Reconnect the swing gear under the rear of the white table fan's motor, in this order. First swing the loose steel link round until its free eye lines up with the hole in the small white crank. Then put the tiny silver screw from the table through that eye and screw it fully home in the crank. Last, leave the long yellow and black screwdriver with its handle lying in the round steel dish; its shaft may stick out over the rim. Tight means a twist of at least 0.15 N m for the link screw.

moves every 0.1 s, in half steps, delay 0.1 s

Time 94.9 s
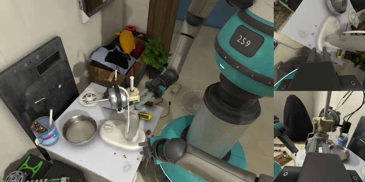C545 R497636370428507431431500572013e559572437 L508664340467582547479445581020e577590273

hold
R499500499500498500500
R499500499500486500500
R501500499499472501500
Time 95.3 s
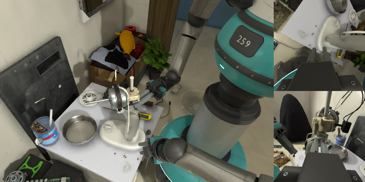C545 R497636370426507433433500574008e560572436 L508664340467582547479445581020e578590273

R500500500499466501500
R501500499500464500500
R500500500501466499500
R500500500500466500500
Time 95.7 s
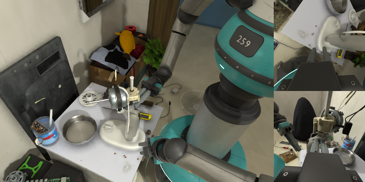C545 R498636369444506418417500556008e549570439 L508664340467582547479445581020e578590273

R500500500500466500500
R500500500500466500500
R500500500500466500500
R500500500501466501500
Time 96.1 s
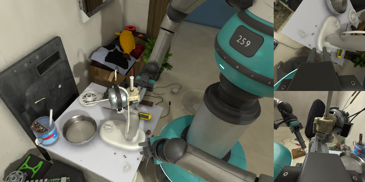C545 R498636369467507406406500533008e538569439 L508664340467582547479445581020e578590273

R500500500501466501500
R500500500500468500500
R500500500500480500500
R500502500500494500510
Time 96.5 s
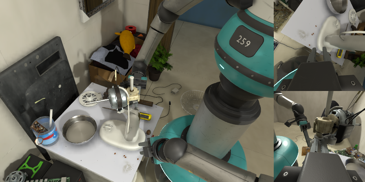C545 R498636369492507401400500508008e529570436 L508664340467582547479445581020e578590273

R499500501500500500507
hold
R500500500
hold
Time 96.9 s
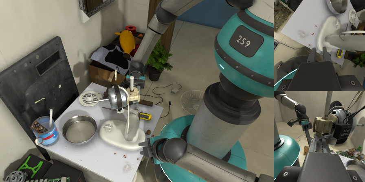C545 R498636369495507400400500505015e528570436 L508664340467582547479445581020e578590273

hold
hold
R500500500500524500500
R500500503499550499500
R501500504499560499500
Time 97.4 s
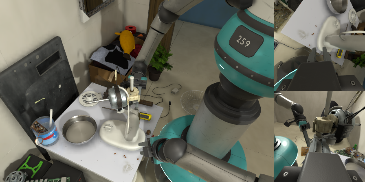C545 R498636369483507402402500517015e530570437 L508664340467582547479445581020e578590273

R499500501500560500500
R499500501501560499500
R499500501501558499500
R497500500500548500500
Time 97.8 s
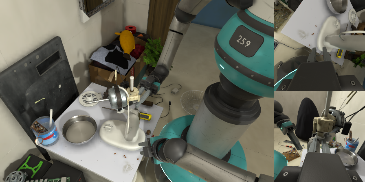C545 R498636370442507419419500558015e548570440 L508664340467582547479445581020e577590273

R496498498500534500485
R496498498500518500500
hold
hold
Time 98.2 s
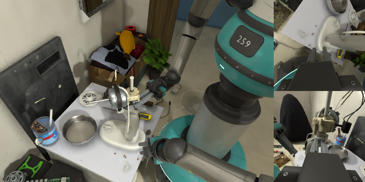C545 R497636369426507433433500574008e560572436 L508664340467582547479445581020e577590273

R499500499500498500500
R499500499500486500500
R500500497500472500500
R501500499500466500500
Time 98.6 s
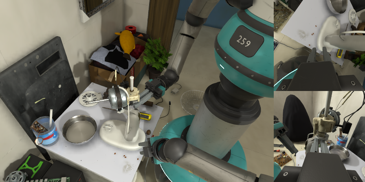C545 R498636369431507428428500569008e558572437 L508664340467582547479445581020e578590273

R501500499500464500500
R500500500500464500500
R500500500500466500500
R500500500500466500500
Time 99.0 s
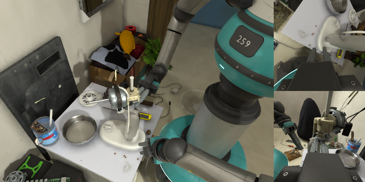C545 R498636369452507412412500548008e546570440 L508664340467582547479445581020e578590273

R500502500500466500500
R500502500501466501500
R500502500501466501500
R500502500500466500500
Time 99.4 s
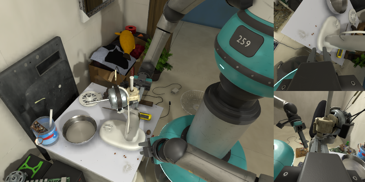C545 R498636369476506403403500524008e536569439 L508664340467582547479445581020e578590273

R500502500500468500500
R500502500503480500500
R500502500503494500510
R500502500501500499507
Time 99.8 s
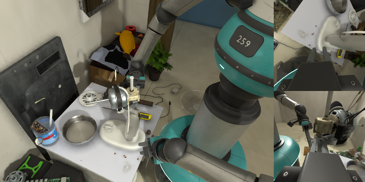C545 R498636369495507400400500505008e528570435 L508664340467582547479445581020e578590273

hold
hold
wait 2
R500500503500526500500
R498500504500550500500
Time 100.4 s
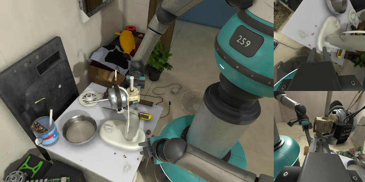C545 R498636369495507400400500505015e528570435 L508664340467582547479445581020e578590273

R501500504500560500500
R499500501500560500500
R500500500500560500500e579508500
R497500500500558500500
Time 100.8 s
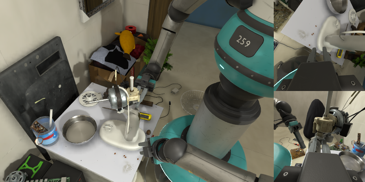C545 R498636370456507410410500544015e543569440 L508664340467582547479445581020e577590273

R496500501500548500500
R497500500500534500485
R496500498500518500500
R499500499
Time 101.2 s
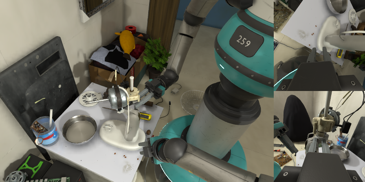C545 R497636369428507431431500572013e558572437 L508664340467582547479445581020e577590273

hold
hold
hold
R500500500500486500500
R501500499500472500500
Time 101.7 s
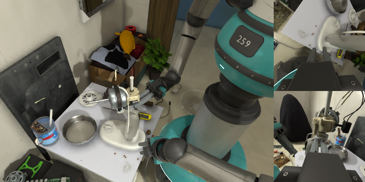C545 R497636369426507433433500574008e559573436 L508664340467582547479445581020e578590273

R501500499500466500500
R501500499500464500500
R500500500500464500500
R500500500500466500500
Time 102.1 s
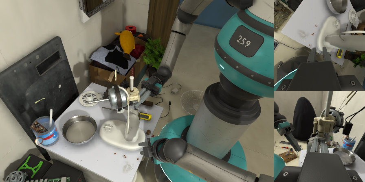C545 R498636369444507417417500556008e548570439 L508664340467582547479445581020e578590273

R500500500500466500500
R500500500500466500500
R500500500500466500500
R500500500500468500500
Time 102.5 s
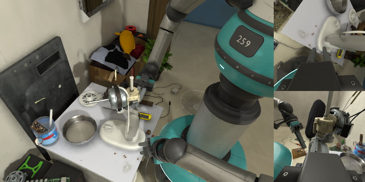C545 R498636369468507406405500533008e537569439 L508664340467582547479445581020e578590273

R500500500500468500500
R500500500500468500500
R500500500500480500500
R500500500500494500510
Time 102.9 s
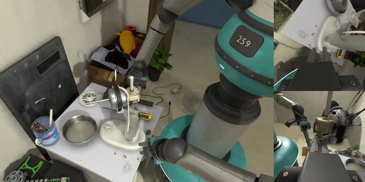C545 R498636369492507401400500508008e529570436 L508664340467582547479445581020e578590273

R500500500500500500507
hold
hold
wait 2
R499500501500526500500
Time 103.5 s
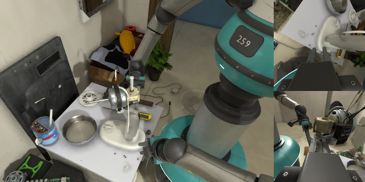C545 R498636369495507400400500505015e528570435 L508664340467582547479445581020e578590273

R500500503500550500500
R501500504500560500500
R499500501500560500500
R499500501501560499500
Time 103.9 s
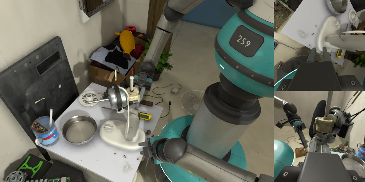C545 R498636370467506406406500533015e538569439 L508664340467582547479445581020e578590273

R499502501501558499500
R497500500500548500500
R496500498500534500485
R496500498500518500500
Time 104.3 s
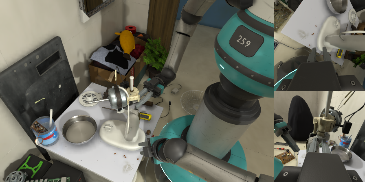C545 R498636370432507427427500568015e556571438 L508664340467582547479445581020e577590273

hold
hold
R499500499500498500500
R500500497500486500500
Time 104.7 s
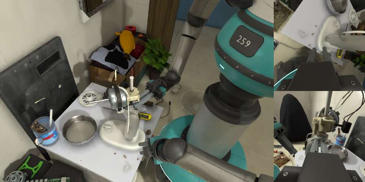C545 R497636369426507433433500574008e560572436 L508664340467582547479445581020e578590273

R501500499500472500500
R500500500500466500500
R500500500500466500500
R500500500500466500500
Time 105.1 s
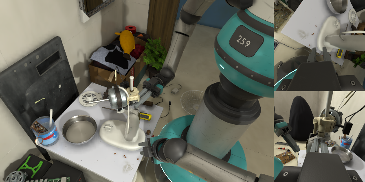C545 R498636369438507422421500562008e551571439 L508664340467582547479445581020e578590273

R501500499500466500500
R501500499500466500500
R500500500500464500500
R500500500500466500500
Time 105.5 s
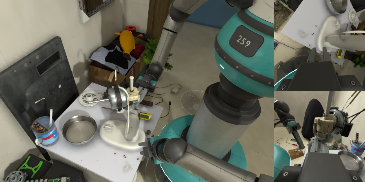C545 R498636369461507408408500540008e540569440 L508664340467582547479445581020e578590273

R500500500500466500500
R500500500500466500500
R500500500500468500500
R500500500500482500500
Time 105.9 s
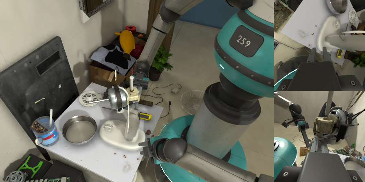C545 R498636369486507401401500514008e531570437 L508664340467582547479445581020e578590273

R500500500500494500510
R499500501500500500507
hold
hold
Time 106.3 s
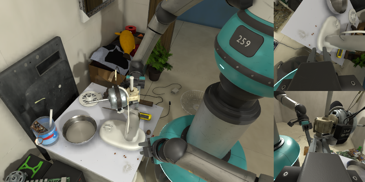C545 R498636369495507400400500505015e528570435 L508664340467582547479445581020e578590273

R501500499
hold
hold
hold
R500500503500524500500
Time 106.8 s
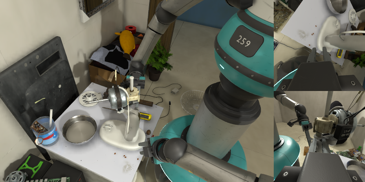C545 R498636369495507400400500505015e528570435 L508664340467582547479445581020e578590273

R498500504500550500500
R501500504501560499500
R499500501501560499500
R499502501500560500500e578508498
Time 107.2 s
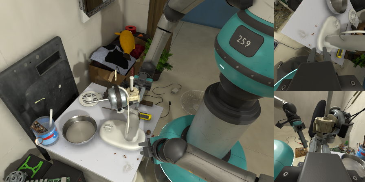C545 R498636370466507406406500534015e538569440 L508664340467582547479445581020e578590273

R499502501500558500500
R496500498500548500500
R496498498500534500485
R496498498500518500500
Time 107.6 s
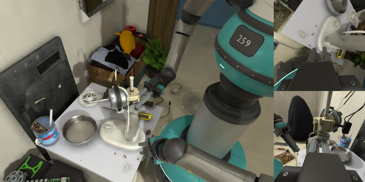C545 R498636369431507428427500569015e555571438 L508664340467582547479445581020e577590273

hold
hold
R500500500500498500500
R500500500500486500500
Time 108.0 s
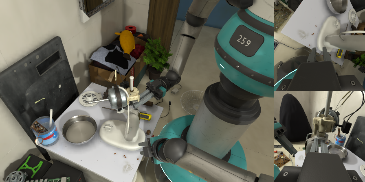C545 R497636369426507433433500574008e559572436 L508664340467582547479445581020e577590273

R501500499499472501500
R501500499499466501500
R501500499500466500500
R500500500501466499500
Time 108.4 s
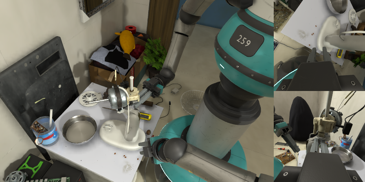C545 R498636369438506422421500562008e551571439 L508664340467582547479445581020e577590273

R500500500500466500500
R500500500500466500500
R500500500500466500500
R500500500500466500500
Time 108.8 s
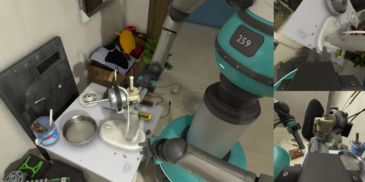C545 R498636369461507408408500539008e539569440 L508664340467582547479445581020e577590273

R500500500500466500500
R501500499501466501500
R500500500501468501500
R500500500500480500500
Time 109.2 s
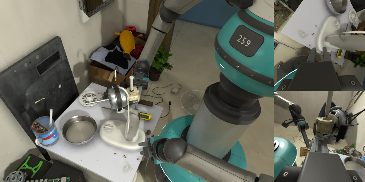C545 R498636369483507402401500517008e530569437 L508664340467582547479445581020e577590273

R500500500500494500510
R500500500500502500507
hold
R500500500500500500500
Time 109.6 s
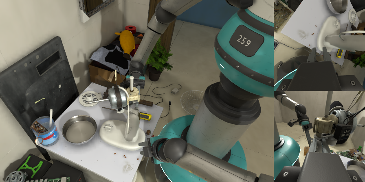C545 R498636369495507400400500505015e527570435 L508664340467582547479445581020e577590273

hold
hold
hold
R499502501500526500500
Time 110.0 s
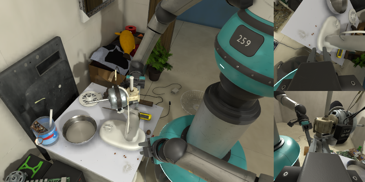C545 R498636369495507400400500505015e527570435 L508664340467582547479445581020e577590273

R500502503500550500500
R501500504500560500500
R499500501500560500500
R499500501500560500500
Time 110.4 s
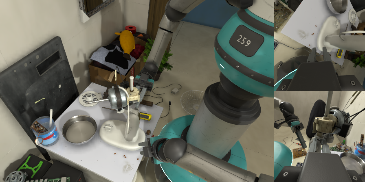C545 R498636370461507408408500539015e537569439 L508664340467582547479445581020e577590273

R497500500500558500500
R497500500501548499500
R496500498501534499485
R497500500500518500500
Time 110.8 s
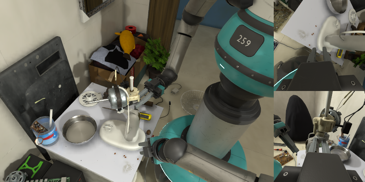C545 R498636370429507430429500571015e555571438 L508664340467582547479445581020e577590273

hold
hold
hold
hold
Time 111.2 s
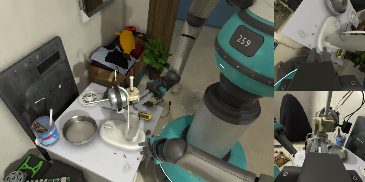C545 R497636369426507433433500574008e559572436 L508664340467582547479445581020e577590273

R501500499500486500500
R501500499500472500500
R501500499499466501500
R501500499500466500500
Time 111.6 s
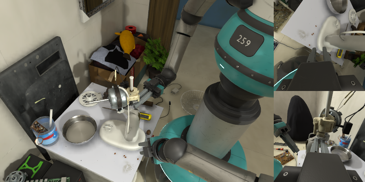C545 R498636369436507424424500564008e554571438 L508664340467582547479445581020e577590273

R500500500500464500500
R501500501500466500500
R500500500500466500500
R500500500500466500500
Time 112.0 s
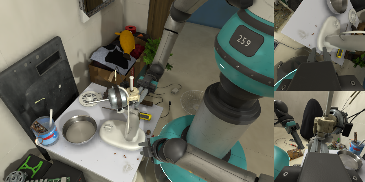C545 R498636369458507410409500542008e542569440 L508664340467582547479445581020e577590273

R500500500500466500500
R500500500500466500500
R500498500500466500500
R500498500500468500500
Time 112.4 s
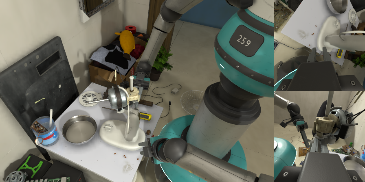C545 R498636369483507402401500517004e533569438 L508664340467582547479445581020e577590273

R499494499499480501500
hold
hold
hold
R500500500500500500500
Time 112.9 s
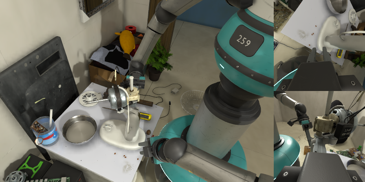C545 R498636369495508400400500505000e528570435 L508664340467582547479445581020e577590273

hold
hold
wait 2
R500500500
R500500500500500500515
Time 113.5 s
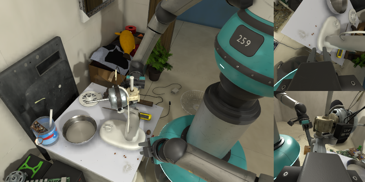C545 R498637369495508400400500505000e528570435 L508664340467582547479445581020e577590273

hold
hold
R503502500
hold
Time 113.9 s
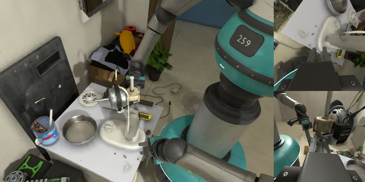C545 R498636369495508400400500505015e528570435 L508664340467582547479445581020e577590273

R500500500497500500500
R499496499497502500500
hold
hold
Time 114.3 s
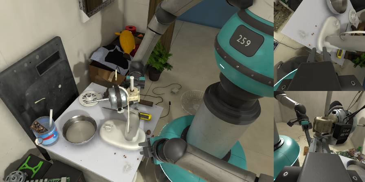C545 R498636369494507400400500506015e528570435 L508664340467582547479445581020e577590273

hold
R501500501500524500500
R504498502500550500500
R504498502500560500500
